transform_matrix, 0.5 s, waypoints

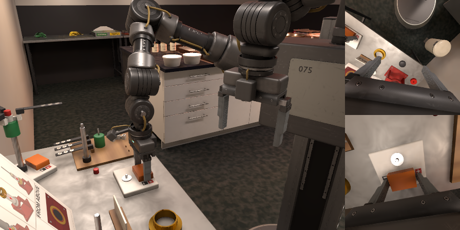R 449 -403 37, 0 0 -100, -40 -92 0, 75. L 451 -70 281, 0 0 -100, 0 100 0, 110. Base. Camera 927 132 522, -70 -60 -39, -65 76 0
right matrix: 0.916 -0.401 0.000 0.449 -0.401 -0.916 -0.004 -0.403 0.002 0.004 -1.000 0.037; gripper: 0.075
left matrix: -1.000 0.000 -0.002 0.451 0.000 1.000 0.002 -0.070 0.002 0.002 -1.000 0.281; gripper: 0.110
base: 0.000 0.000 0.000

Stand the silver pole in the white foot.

right matrix: 0.916 -0.401 -0.001 0.456 -0.401 -0.916 0.001 -0.425 -0.001 0.000 -1.000 0.098
